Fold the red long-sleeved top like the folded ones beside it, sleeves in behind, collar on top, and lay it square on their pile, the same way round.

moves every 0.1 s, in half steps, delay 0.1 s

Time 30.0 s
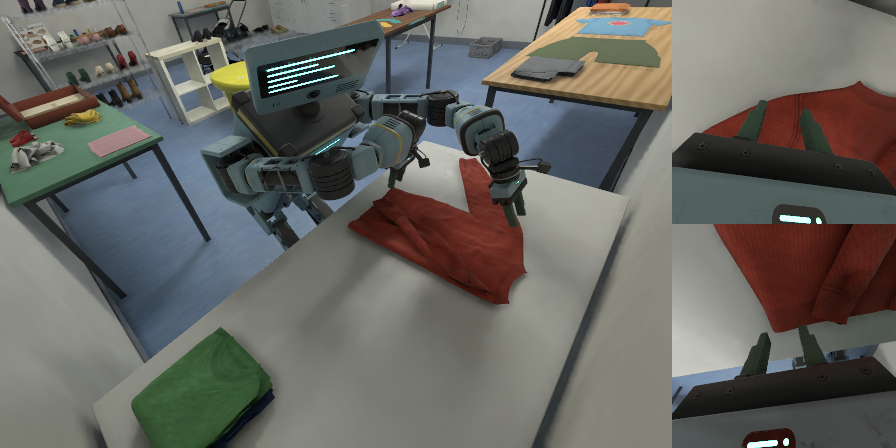C542 R533657468485598514434500425040e486600406 L609657410533589469432500427047e576611503

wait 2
R500500500
L502500499
R498506501 L503504497
R499510503 L503510497
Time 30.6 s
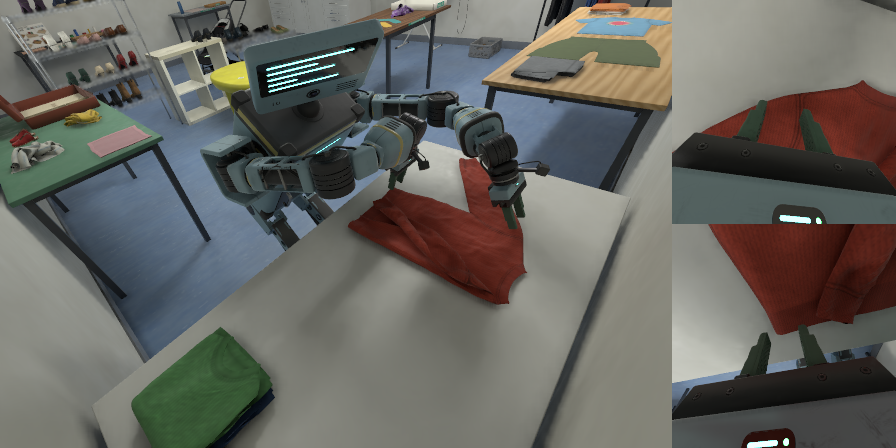C542 R533659468484598514432500427040e487600407 L609658410533589469432500427047e576611503

R498516501 L503516497
R498522501 L505520496
R500524500 L503524497
R501524502 L501522497
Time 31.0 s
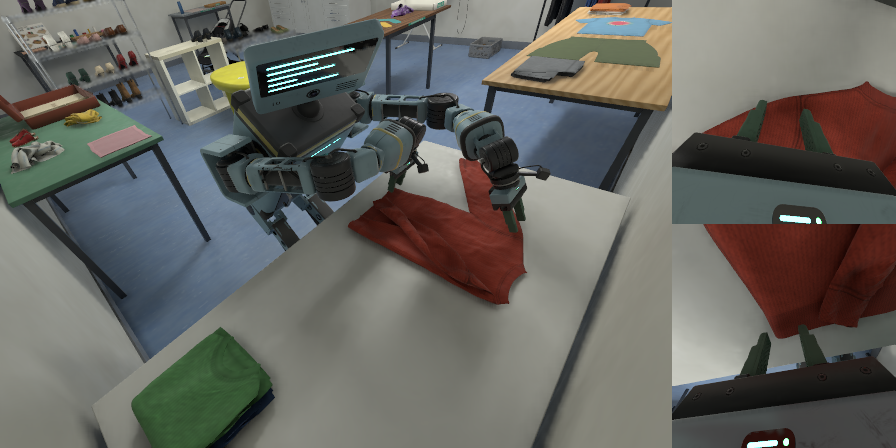C542 R533663468484598514432500427040e487603406 L610662409533589469432500427047e575614501

R501520502 L502518499
R500512500 L502512499
R499506498 L500506500
hold
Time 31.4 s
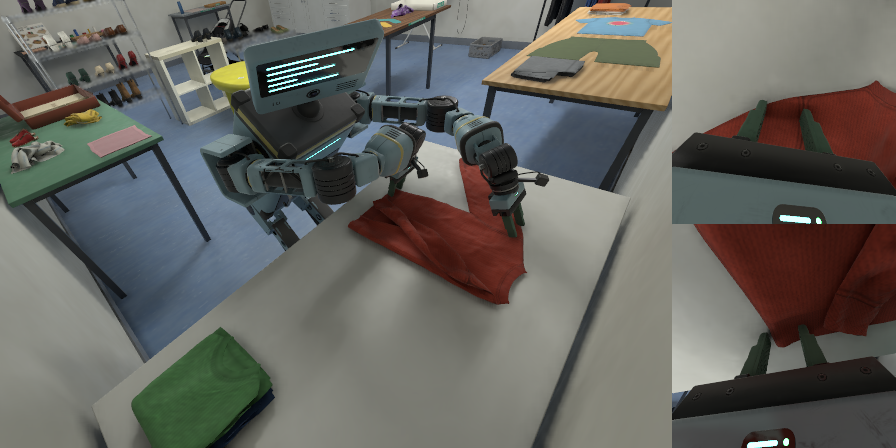C542 R533666469484598514432500427040e487604406 L610665409533589469432500427047e575615501

L500504500
hold
R500502500500502500495 L500504500500500500494
R499504498 L499504498
R497504497500500500495 L497504497500500500490
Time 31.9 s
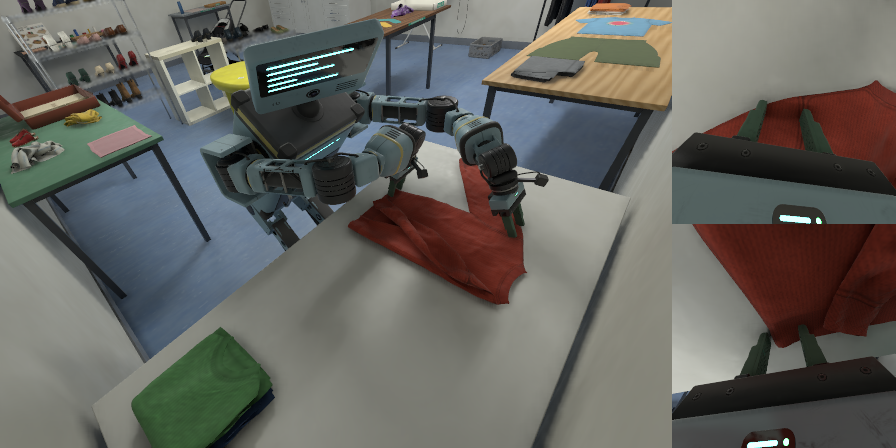C542 R533666469484598514432500427035e487604406 L610665409533589469432500427045e575615501

R497504497 L496504495
R499504496500500500494 L496504495500500500493
R496504495 L496504495
R496504495502500499496 L496504495502500499494
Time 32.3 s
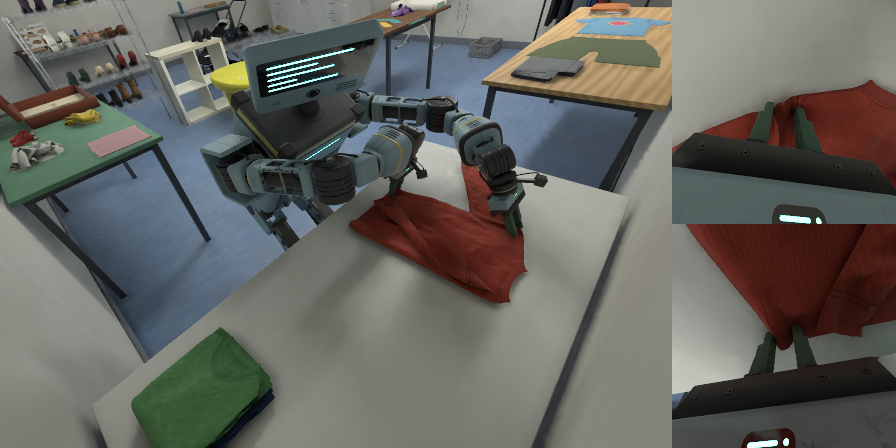C542 R532666468485598514432500427024e487604406 L609665408533589468432500427028e575615501

L496504495
R499504496500500500494 L496504495501500502494
R496506495 L496504495
R496506495500500500496 L496504495500500500494
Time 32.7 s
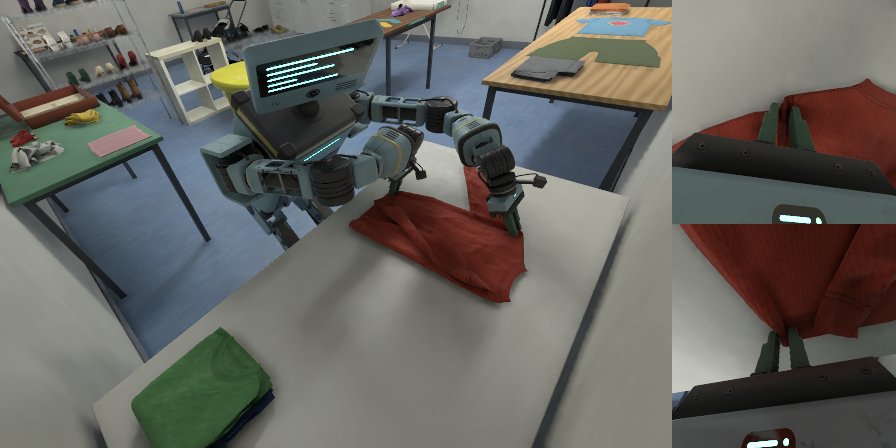C542 R531666467485598514432500427014e486604405 L608665407533589469432500427016e575615500

R496504495 L496504495
R498504494500500500495 L496504495500500500495
R498506494500500500495 L496504495500500500495
R496506495 L496504495
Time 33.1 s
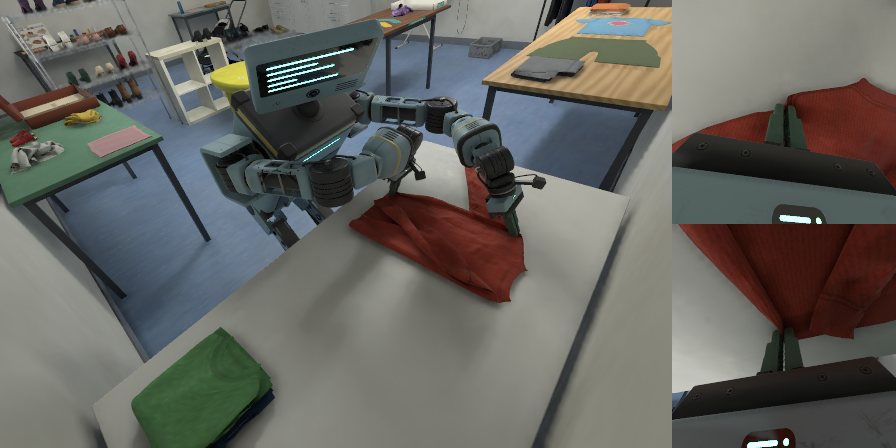C542 R531666466485598514432500427004e486604403 L607665406534589469432500427003e574615499

hold
hold
hold
R499500498 L499498496
R497494497 L495488493
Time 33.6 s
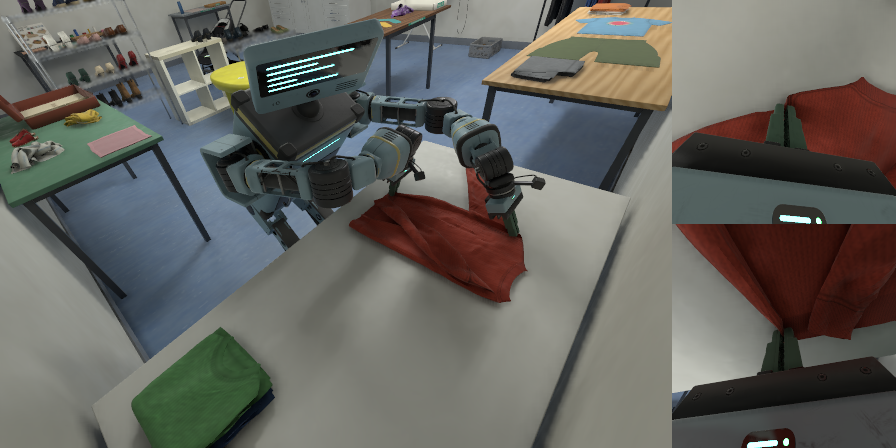C542 R530666466485598514432500427004e485604403 L607665406534589469432500427003e574615499

R496486495 L491476488
R494480496 L488468485
R492478497 L485468484
R491480495 L486470482
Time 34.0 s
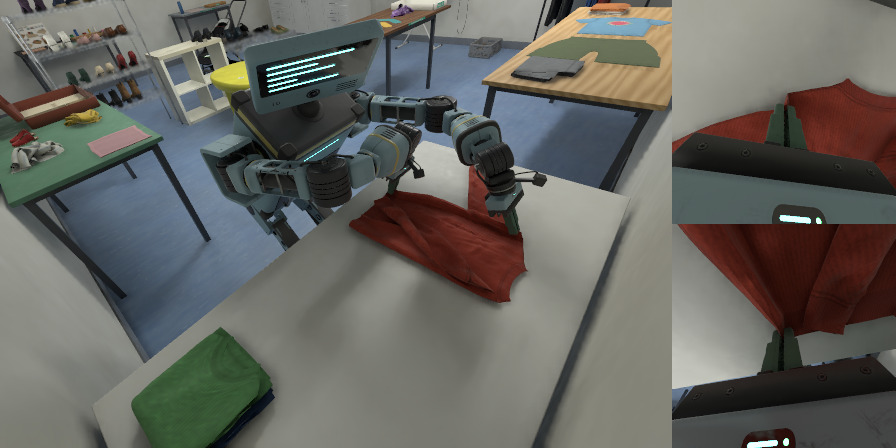C542 R529662465485598514432500427004e484602402 L604659403533589469432500427003e572612496

R493482492 L484474481
R492482490 L481474480
R490480491 L480474478
R487482490 L480478478
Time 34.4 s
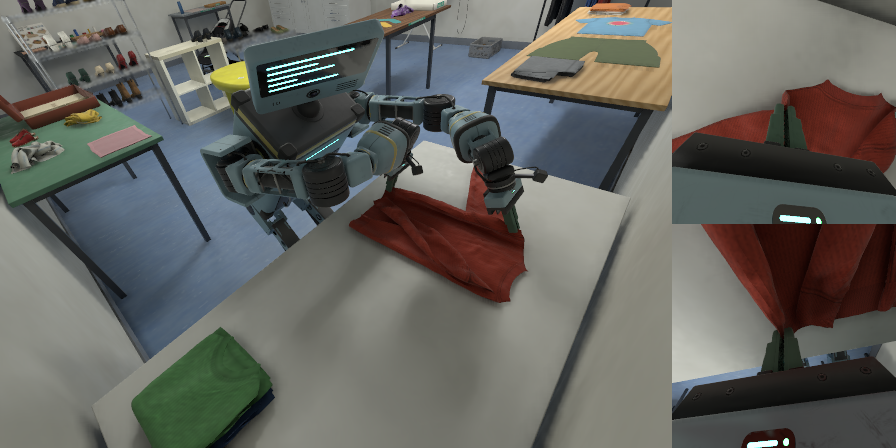C542 R527659463485598514432500427004e483600400 L601654399533589469432500427003e570610493

R490488491 L482484481
R493492492 L489488487
L495494493
L499498498
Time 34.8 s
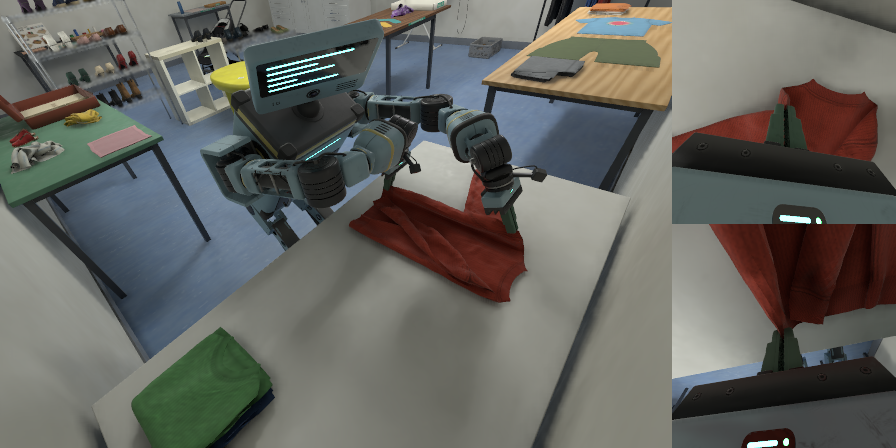C542 R525656461485598514432500427004e481599398 L598650396534589469432500427003e567608488

hold
R500500500
hold
L500500500
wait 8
R497500499505500496500 L493502494
R494500496510500492500e481502475 L489504487
